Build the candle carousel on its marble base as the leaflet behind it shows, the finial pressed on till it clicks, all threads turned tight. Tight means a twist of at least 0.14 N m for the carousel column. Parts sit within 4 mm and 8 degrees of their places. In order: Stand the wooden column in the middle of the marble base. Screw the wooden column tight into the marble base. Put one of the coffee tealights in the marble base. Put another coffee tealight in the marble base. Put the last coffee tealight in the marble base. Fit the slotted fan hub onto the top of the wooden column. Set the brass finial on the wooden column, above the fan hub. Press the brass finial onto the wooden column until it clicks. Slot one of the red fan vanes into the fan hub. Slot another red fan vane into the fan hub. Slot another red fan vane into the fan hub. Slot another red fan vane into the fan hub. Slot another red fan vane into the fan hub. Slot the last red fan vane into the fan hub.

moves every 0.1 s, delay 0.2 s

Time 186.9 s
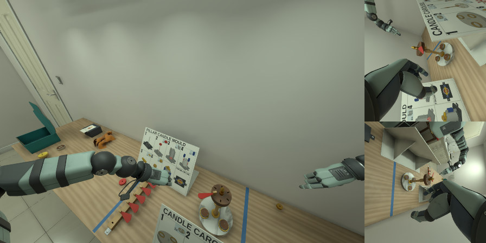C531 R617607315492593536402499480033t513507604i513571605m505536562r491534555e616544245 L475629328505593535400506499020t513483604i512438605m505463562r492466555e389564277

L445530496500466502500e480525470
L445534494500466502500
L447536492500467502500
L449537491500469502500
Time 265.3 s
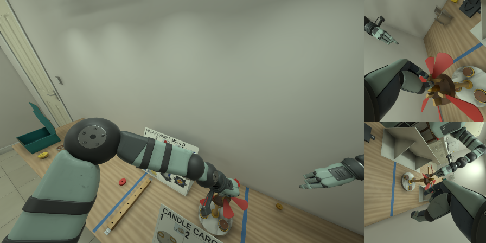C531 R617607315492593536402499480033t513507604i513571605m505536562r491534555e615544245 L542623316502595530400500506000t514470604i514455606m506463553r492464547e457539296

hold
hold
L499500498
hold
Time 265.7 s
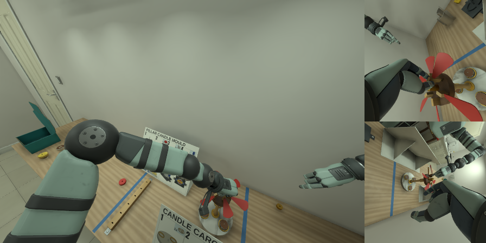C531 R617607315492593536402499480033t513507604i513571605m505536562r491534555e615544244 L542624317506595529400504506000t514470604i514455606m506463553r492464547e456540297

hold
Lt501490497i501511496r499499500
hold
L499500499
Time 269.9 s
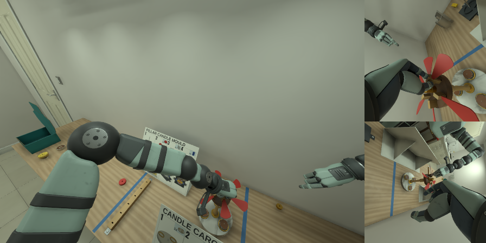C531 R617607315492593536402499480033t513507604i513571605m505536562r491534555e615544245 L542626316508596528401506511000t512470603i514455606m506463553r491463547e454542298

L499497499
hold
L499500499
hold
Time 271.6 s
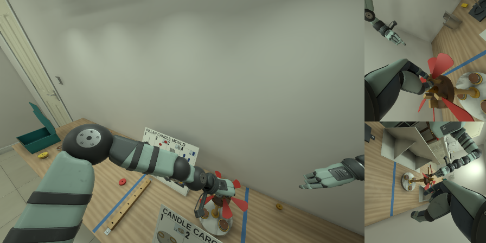C531 R617607315492593536402499480033t513507604i513571605m505536562r491534555e615544244 L542625316517595527401516506000t513470604i514455606m506463553r491463547e449545300

L499503499
L499504499
L499504499
L499503499
L499503499
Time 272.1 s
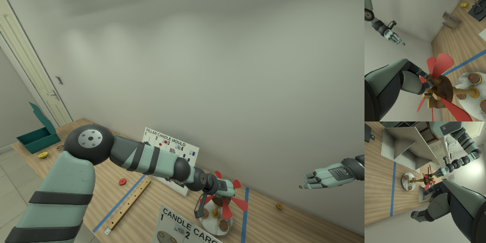C531 R617607315492593536402499480033t513507604i513571605m505536562r491534555e615544244 L542626317517595527401516506000t513470604i514455606m506463553r491463547e449546301

hold
L499501499
hold
hold
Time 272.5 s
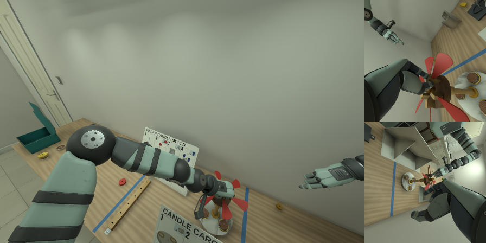C531 R617607315492593536402499480033t513507604i513571605m505536562r491534555e615544244 L542627317517595527401516506000t513470604i514455606m506463553r491463547e450547301

hold
L499502499
L499505499501500500500
L499506499
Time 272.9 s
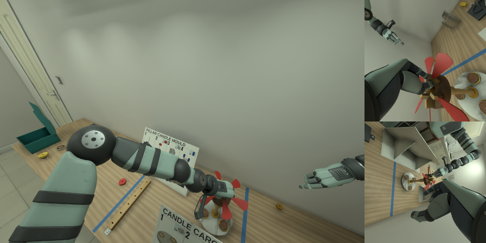C531 R617607315492593536402499480033t513507604i513571605m505536562r491534555e615544244 L542628317517595527401516506000t513470604i514455606m506463553r491463547e450547301

L499504498501500500500
L498503499
L499501499501499500500
L500500499501497500500
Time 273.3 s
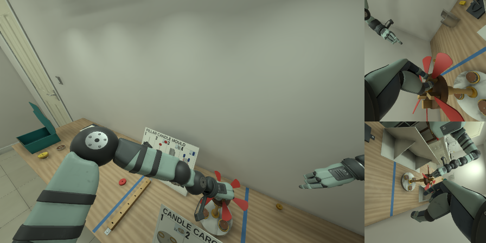C531 R617607315492593536402499480033t513507604i513571605m505536562r491534555e615544244 L542630316517594528401516506000t513470604i514455606m506463553r491463547e451548302

L500500499501495500500
L500500499500495499500
L500500499500496500500
L500500499500498500500
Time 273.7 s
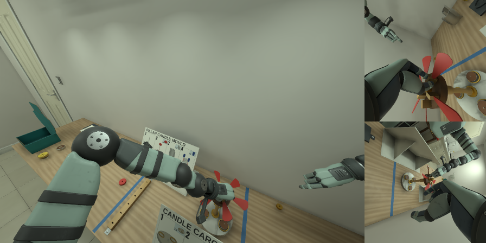C531 R617607315492593536402499480033t513507604i513571605m505536562r491534555e615544245 L542630317515594530401516501000t513470604i514455606m506463553r491463547e452547302

hold
hold
hold
Lt501495499i501506498
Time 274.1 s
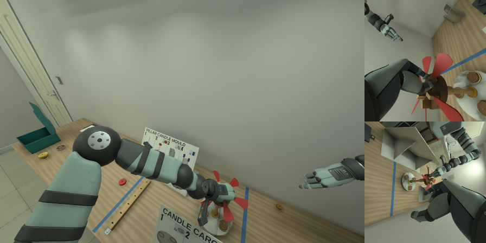C531 R617607315492593536402499480033t513507604i513571605m505536562r491534555e615544245 L542630316515594530401516499000t513470604i514455606m506463553r491463547e453547301

L499501500t499500500i500501500
L499500500t500501500i500499500
hold
Lt500501500i500499500
Li500499500
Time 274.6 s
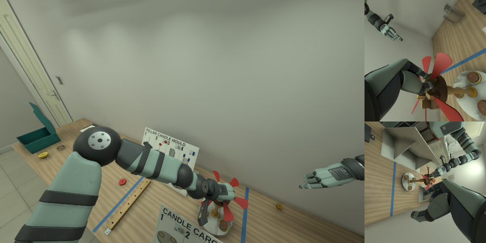C531 R617607315492593536402499480033t513507604i513571605m505536562r491534555e615544245 L542630317515594530401516499001t512471604i513453606m506463553r491463547e453547302

Lt500505500i499495499
Lt500510500i499489499m500501504r500501504
Lt500509500
Lt500505500m500500507r500501504
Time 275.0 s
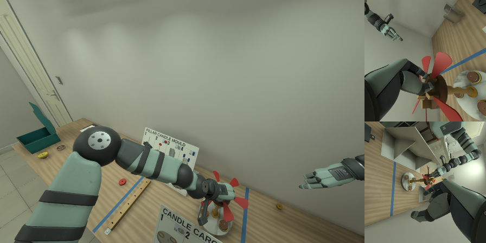C531 R617607315492593536402499480033t513507604i513571605m505536562r491534555e615544244 L542630317515594530401516499005t512474604i513451605m506463553r491463547e453547301

Lt500500501i500498500m500500505r501501504
Lr501501504
Lt500498500
Lm499500502r500501502
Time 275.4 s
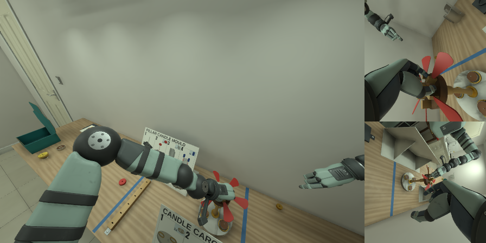C531 R617607315492593536402499480033t513507604i513571605m505536562r491534555e615544244 L542630317515594530401516499015t512481604i513442605m506464560r491465552e453547301

hold
hold
L498491498r500500501
L496482497
L486475499
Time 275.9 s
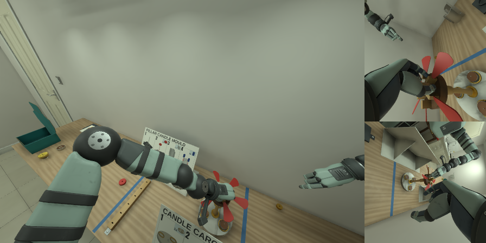C531 R617607315492593536402499480033t513507604i513571605m505536562r491534555e615544244 L542629316515594530401516499013t512479604i513442605m505464562r492466555e452547301

L473474502500501500500e469487492
L460474506e456489490
L451474510500502500500
L446475511500502500500
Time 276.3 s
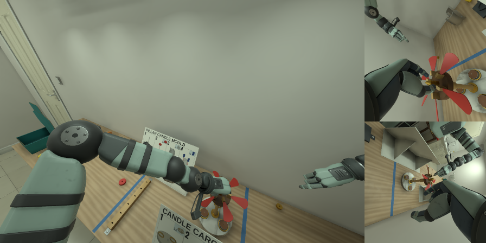C531 R617607315492593536402499480033t513507604i513571605m505536562r491534555e614544244 L535620317515594530401516500013t512479604i513442605m505464562r492466556e445541299

L445477511500502500500
L445480510500502500500
L447483510500503500500
L451487509
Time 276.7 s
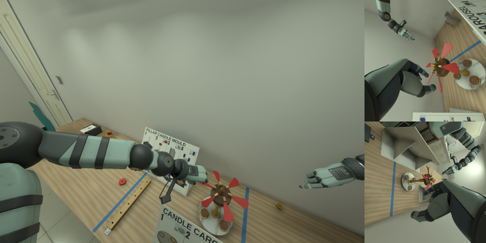C531 R617607315492593536402499480033t513507604i513571605m505536562r491534555e615544244 L511609322516594530401516503013t512479604i513442605m505464562r492466556e418538288

L459491508500502501500e468509483
L469494505
L478495503
L487497502500500500500
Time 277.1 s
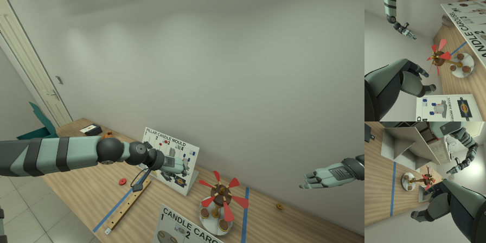C531 R617607315492593536402499480033t513507604i513571605m505536562r491534555e616544245 L494605326517594529401516506013t512479604i513442605m505464562r492466556e404541280

L493498501
hold
L498499499
hold
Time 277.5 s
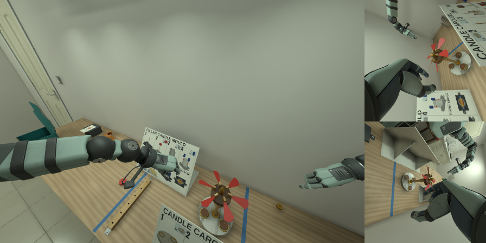C531 R617607315492593536402499480033t513507604i513571605m505536562r491534555e615544245 L490605327517594529401516506013t512479604i513442605m505464562r492466556e401542279

hold
hold
hold
hold
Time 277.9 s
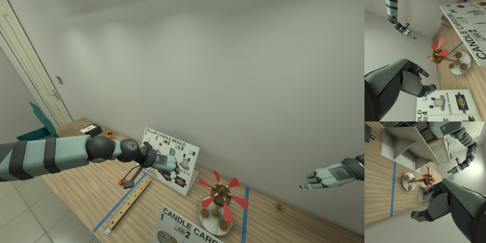C531 R617607315492593536402499480033t513507604i513571605m505536562r491534555e615544245 L490604327517594529401516506013t512479604i513442605m505464562r492466556e401542278

hold
hold
hold
hold
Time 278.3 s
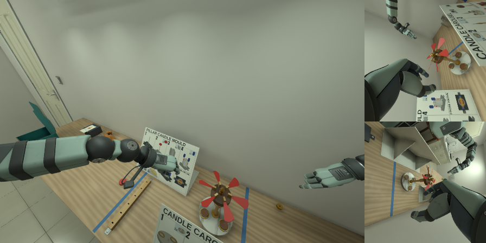C531 R617607315492593536402499480033t513507604i513571605m505536562r491534555e615544245 L490604327517594529401516506013t512479604i513442605m505464562r492466556e401542278

done
